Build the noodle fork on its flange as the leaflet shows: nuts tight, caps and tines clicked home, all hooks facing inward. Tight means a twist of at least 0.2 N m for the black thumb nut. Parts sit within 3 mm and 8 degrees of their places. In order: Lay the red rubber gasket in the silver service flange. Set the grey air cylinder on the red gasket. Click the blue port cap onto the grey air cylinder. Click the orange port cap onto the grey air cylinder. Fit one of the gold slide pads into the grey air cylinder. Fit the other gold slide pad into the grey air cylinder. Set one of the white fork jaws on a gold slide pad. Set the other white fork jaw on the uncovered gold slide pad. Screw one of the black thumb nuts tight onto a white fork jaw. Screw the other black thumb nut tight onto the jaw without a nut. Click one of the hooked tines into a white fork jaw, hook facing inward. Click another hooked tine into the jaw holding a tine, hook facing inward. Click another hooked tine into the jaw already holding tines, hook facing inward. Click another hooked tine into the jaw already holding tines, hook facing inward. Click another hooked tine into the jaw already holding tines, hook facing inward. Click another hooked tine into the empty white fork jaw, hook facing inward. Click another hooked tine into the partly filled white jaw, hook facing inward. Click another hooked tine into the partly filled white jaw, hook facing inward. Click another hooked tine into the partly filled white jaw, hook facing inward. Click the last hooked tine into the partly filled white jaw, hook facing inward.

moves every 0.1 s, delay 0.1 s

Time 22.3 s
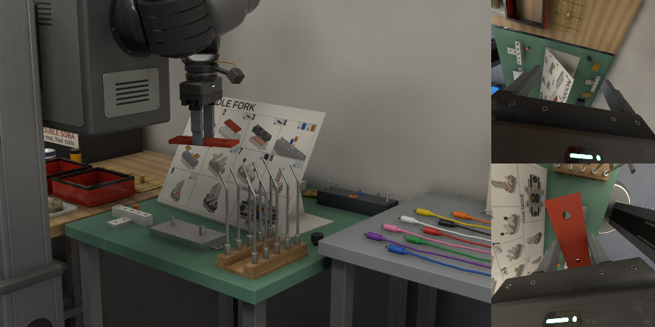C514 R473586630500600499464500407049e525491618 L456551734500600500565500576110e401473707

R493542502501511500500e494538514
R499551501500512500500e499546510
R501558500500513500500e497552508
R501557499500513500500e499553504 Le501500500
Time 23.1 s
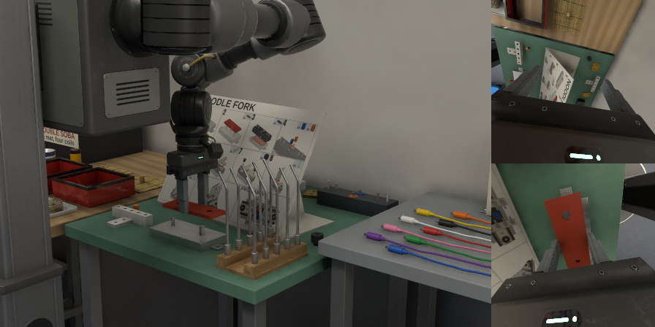C514 R470624631500600500436500423049e523526622 L456552735500600500565500576110e401473707

R500504499500501500500
hold
hold
hold
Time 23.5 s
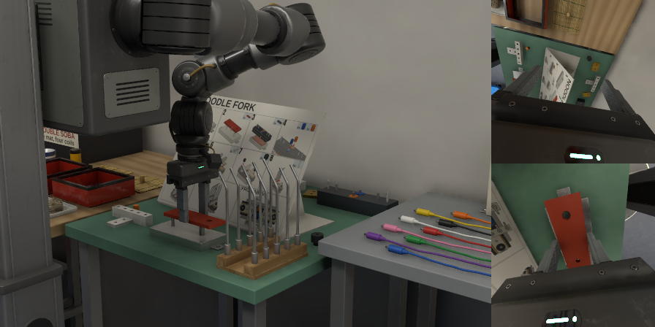C514 R470626631500600500435500424049e523527622 L456552734500600500565500576110e401473707

R500501500
R500502501
R499504501500499500500
R499504500
R499505500
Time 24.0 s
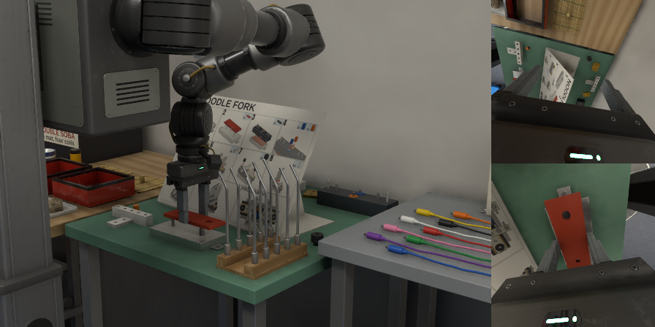C514 R470627631500600500436500424049e522528622 L456552734500600500565500576110e401473707

R500505500
R500505500
R501506500
R501508500
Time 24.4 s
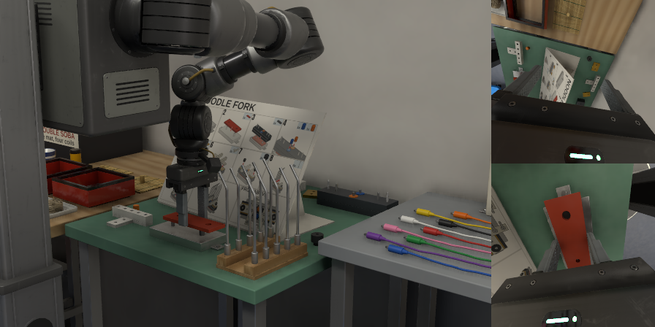C514 R470628631500600500436500423049e522529622 L456551734500600500565500576110e401473708

R500500500
hold
hold
hold
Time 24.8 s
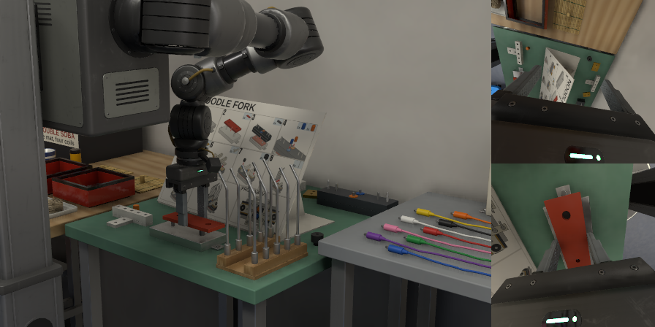C514 R470628631500600500436500423049e522529622 L456552735500600500565500576110e401473707

hold
hold
R501498499
R501497499
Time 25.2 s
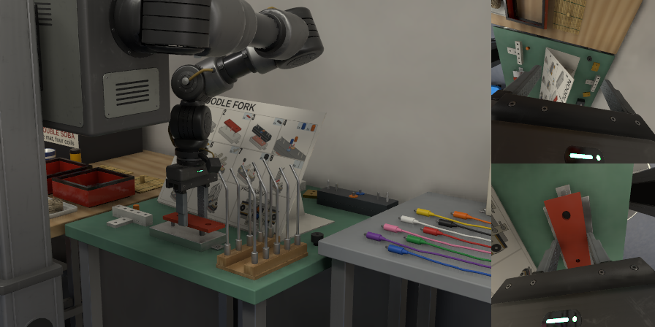C514 R470628631500600500436500423049e522529622 L456551734500600500565500576110e401473707

R500496500
R500496500
hold
hold
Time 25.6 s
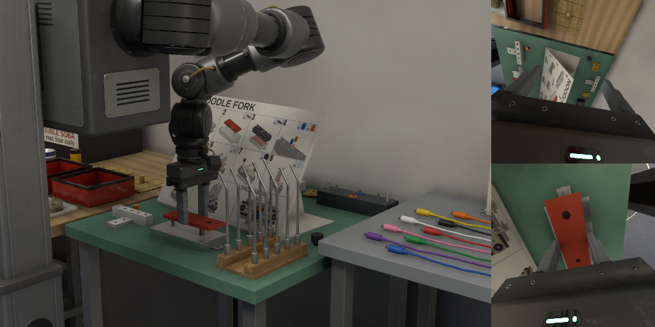C514 R470627631500600500436500423049e522528622 L456551734500600500565500576110e401473707

hold
hold
R499502499500499500500
R499504499
R499506500
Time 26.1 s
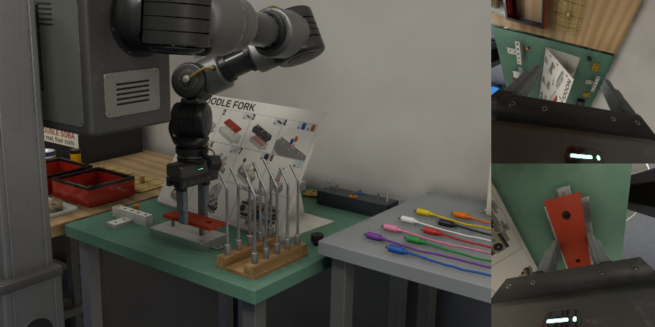C514 R470628631500600500436500423049e522529622 L456551734500600500565500576110e401473707

R500506500
R500506500
R500508500
R500500500
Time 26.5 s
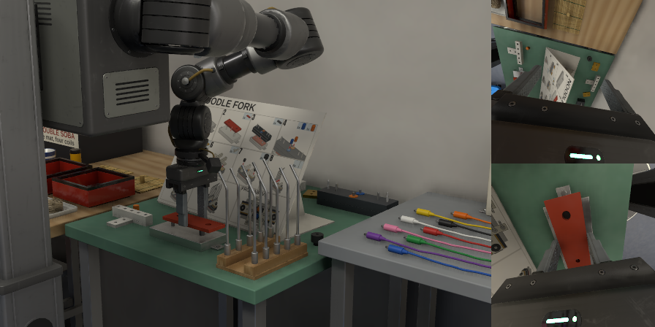C514 R470628631500600500436500423049e522530622 L456551734500600500565500576110e401473708

hold
hold
hold
hold
